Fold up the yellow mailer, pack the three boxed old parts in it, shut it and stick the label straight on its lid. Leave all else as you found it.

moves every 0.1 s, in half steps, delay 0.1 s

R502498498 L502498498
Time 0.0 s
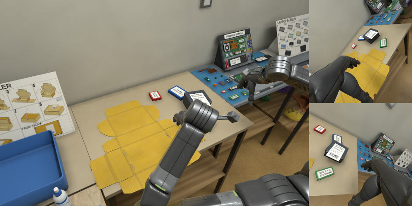C540 R604639435500600500490500600096t515488623i521606624m504606625r487607622l472604602e681618402 L535640374500600500510500400096t515512623i521394624m504394625r487393622l472396602e502641301

R502500498
Re500496496 L502500498e504500492
R502500500e502490492 Le506494486
Re504482490 Le508490482
Re504484488 Le508490480
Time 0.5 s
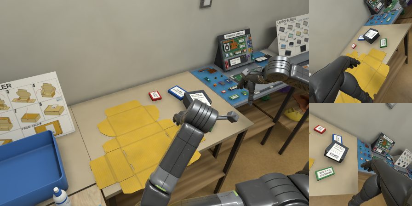C540 R604639435500600500490500600096t515488623i521606624m504606625r487607622l472604602e681617402 L535640374500600500510500400096t515512623i521394624m504394625r487393622l472396602e502641300

R504500498e504482488 Le510488480
R502498498e502480488 L502498500e510486480
R502498498e502482490 Le510488482
R502498498e500486492 L504496498e508490486
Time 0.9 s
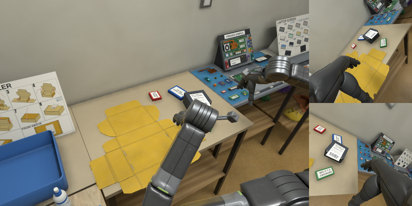C540 R604639435500600500490500600096t515488623i521606624m504606625r487607622l472604602e682612399 L535640374500600500510500400096t515512623i521394624m504394625r487393622l472396602e504637295

R502498498e500492494 Le504496490
L502496500
hold
hold
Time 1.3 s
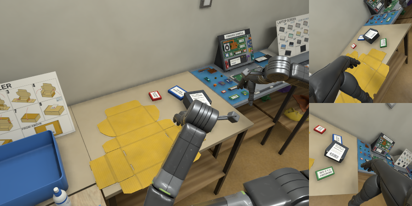C540 R604639435500600500490500600096t515488623i521606624m504606625r487607622l472604602e683611398 L535640374500600500510500400096t515512623i521394624m504394625r487393622l472396602e505636294

hold
hold
hold
B500502506
B499505520
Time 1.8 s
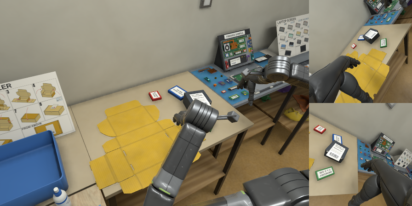C540 R604639435500600500490500600096t515488623i521606624m504606625r487607622l472604602e683611398 L535640374500600500510500400096t515512623i521394624m504394625r487393622l472396602e505636294

B498509536
B496512549
B495516560
B495517566
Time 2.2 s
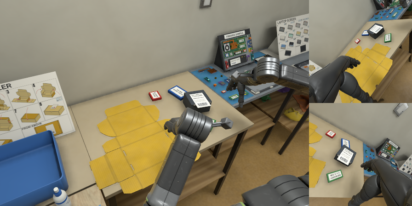C540 R584640428500600499478501598096t515488623i521606624m504606625r487607622l472604602e663611401 L523640360500600500522500402096t515512623i521394624m504394625r487393622l472396602e502636273

B495518570
B495517568
B496515562
B497512551
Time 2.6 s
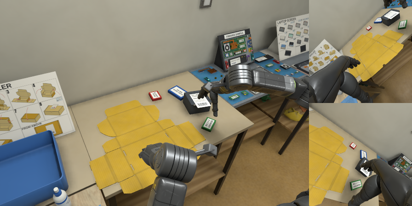C540 R552639411501600500459500591096t515488623i521606624m504606625r487607622l472604602e636611402 L506640331500600500541500409096t515512623i521394624m504394625r487393622l472396602e504636243

R506498502 B498510538
B498506523
hold
hold
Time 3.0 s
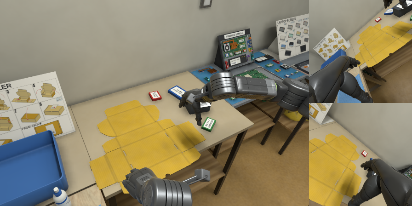C540 R538639401501600500450500587096t515488623i521606624m504606625r487607622l472604602e626611400 L501640317500600500550500413096t515512623i521394624m504394625r487393622l472396602e506636232

hold
hold
hold
hold
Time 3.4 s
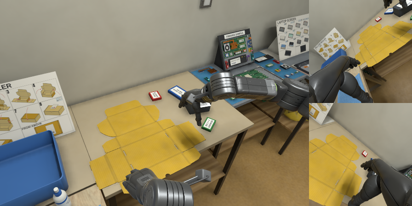C540 R539639401500600500450500587096t515488623i521606624m504606625r487607622l472604602e626611400 L501640317500600500550500413096t515512623i521394624m504394625r487393622l472396602e506636232

hold
hold
hold
hold
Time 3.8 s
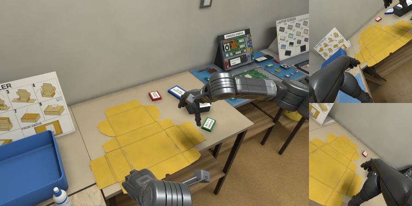C540 R538639401500600500450500587096t515488623i521606624m504606625r487607622l472604602e625611400 L501640317500600500550500413096t515512623i521394624m504394625r487393622l472396602e506636232

L502498504
L500500508502502498500
L500500514e496508510
L500502520504504496500e496512512
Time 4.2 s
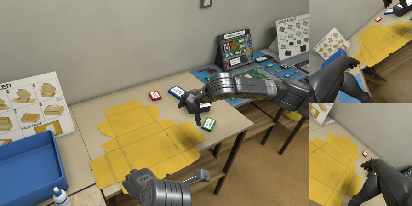C540 R538639401500600500450500587096t515488623i521606624m504606625r487607622l472604602e625611400 L501640318501600500550500413096t515512623i521394624m504394625r487393622l472396602e506635232

L498504526506504496500e496510514
L496506530506504494500e496508512
L496506536506504494500e492508518
L496506540506506494500e490508522
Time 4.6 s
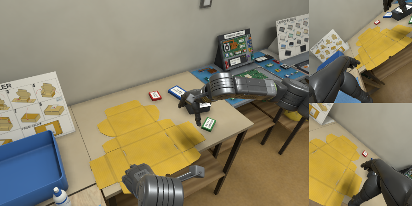C540 R538639401500600500450500587096t515488623i521606624m504606625r487607622l472604602e625611400 L500642323504600503547501412096t515512623i521394624m504394625r487393622l472396602e505637234

L496508544508508494500e490508524
L496510548508508494500e490508526
L496512552508506494500e488506528
L496512554508506496500e488504530
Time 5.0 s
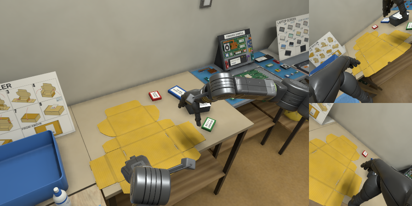C540 R538640401500600500450500587096t515488623i521606624m504606625r487607622l472604602e625611400 L499644332509599507543503410096t515512623i521394624m504394625r487393622l472396602e502637239

L494514556508506496500e488502532
L494516558506506498500
L492518558506506498500e486496532
L492518556506506500500e488494530
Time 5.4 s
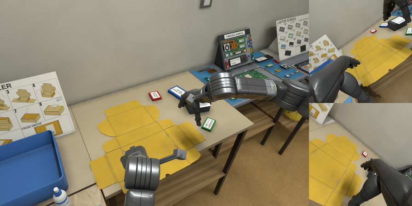C540 R538639401500600500450500587096t515488623i521606624m504606625r487607622l472604602e625611400 L497647344513599511539505408096t515512623i521394624m504394625r487393622l472396602e499637246

L490518554506506500500e488492528
L488520550504504502500e488486528
L486522548502504504500e486482526
L484520544502504506500e488480524
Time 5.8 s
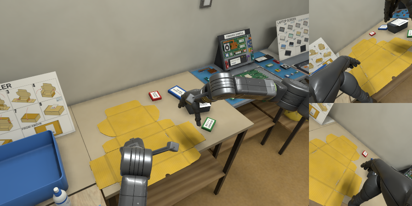C540 R538639401500600500450500587096t515488623i521606624m504606625r487607622l472604602e625611400 L494653356513598513535508407096t515512623i521394624m504394625r487393622l472396602e496634254

L482520540502502506500e488478522
L480520536502502508500e490478520
L476520532502502508500e492482518
L476518526502500508500e492478516
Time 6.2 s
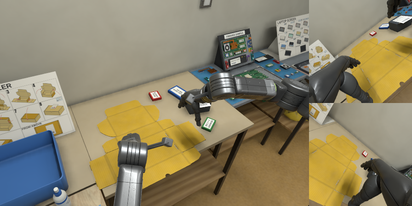C540 R538640401500600500450500587096t515488623i521606624m504606625r487607622l472604602e625611400 L490657364510599514533510406096t515512623i521394624m504394625r487393622l472396602e494631258

L474516522500500508500e492478514
L474514518500500510500e494480512
L474512514500500510500e494478514
L476510510500498510500e496482508
